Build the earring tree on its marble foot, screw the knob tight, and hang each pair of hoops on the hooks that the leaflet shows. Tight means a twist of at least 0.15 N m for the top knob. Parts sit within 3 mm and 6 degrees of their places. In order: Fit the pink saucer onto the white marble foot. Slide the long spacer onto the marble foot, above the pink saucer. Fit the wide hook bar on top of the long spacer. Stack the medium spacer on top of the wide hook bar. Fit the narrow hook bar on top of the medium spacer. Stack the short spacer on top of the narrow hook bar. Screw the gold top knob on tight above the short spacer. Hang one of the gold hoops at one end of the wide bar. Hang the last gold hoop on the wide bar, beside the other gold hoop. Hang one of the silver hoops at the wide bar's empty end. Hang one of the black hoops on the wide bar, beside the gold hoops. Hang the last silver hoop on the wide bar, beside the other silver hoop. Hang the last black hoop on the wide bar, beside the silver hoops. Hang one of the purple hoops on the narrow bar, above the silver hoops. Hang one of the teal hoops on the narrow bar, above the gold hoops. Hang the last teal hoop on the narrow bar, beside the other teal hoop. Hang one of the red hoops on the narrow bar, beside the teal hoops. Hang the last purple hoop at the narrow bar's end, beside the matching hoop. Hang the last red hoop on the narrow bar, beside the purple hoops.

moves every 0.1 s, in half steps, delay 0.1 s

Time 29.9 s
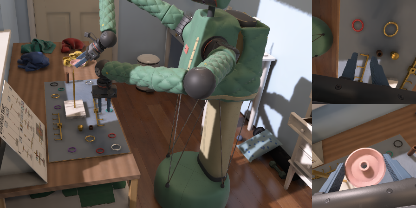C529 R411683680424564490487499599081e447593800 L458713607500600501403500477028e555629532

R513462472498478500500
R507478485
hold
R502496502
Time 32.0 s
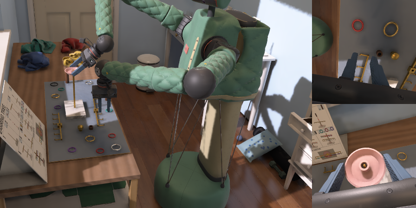C529 R411685650426564477471500596081e443595778 L458713607500600501403500477028e555629532

R502588502e476560470
R502590502e479560468
R502594502e477566468
R502594502e476572470
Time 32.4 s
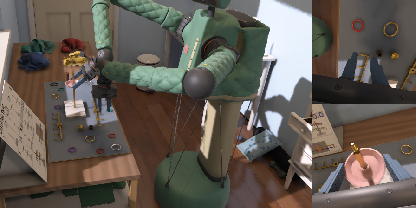C529 R411704650427564478471500596081e439605773 L458713607500600501403500477028e555629532

R502594502e478576470
R502592502e482572471
R502584502
R502570502
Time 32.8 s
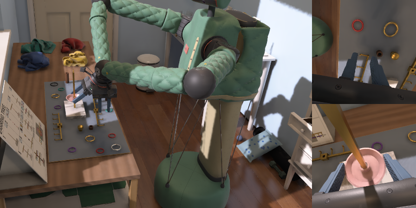C529 R411722650427564478471500596081e435618768 L458713607500600501403500477028e555629532

R502550502
R502528502500500500519
R502508502
hold
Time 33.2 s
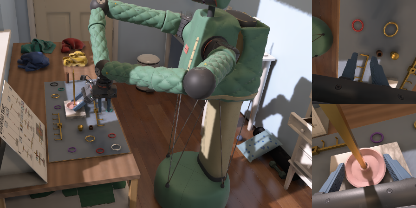C529 R411734650426564478471500596089e433627766 L458713607500600501403500477028e555629532

R502498502
R505496503
R519482508
R536466514500502498460
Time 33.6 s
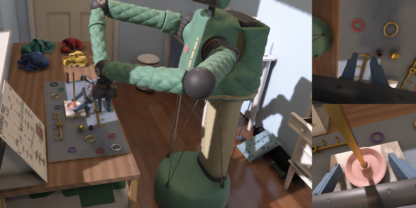C529 R411734650427564478471500596100e433627766 L458713607500600501403500477028e555629532

R548456521502510492460
R556452525505518487460e508468492
R559450530508526481460e509464488
R562448535510530482476e509466488
